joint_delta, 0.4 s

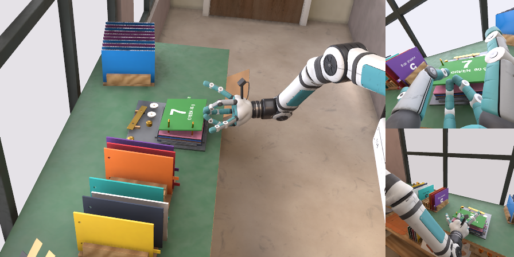R joints 58 96 51 102 78 15, 614 -443 92, 96 27 -6, 2 -29 -96, 11, tips 0 -14 147, 99 -32 140, 8 10 146, -8 11 146, -99 -32 140. Torso joints 841. Base. Camera 462 920 1076, 11 -78 -61, -98 -19 6

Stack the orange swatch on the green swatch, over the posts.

R465418545361493302501t500500500i513496490m500501500r500500500l487495490 B500500500
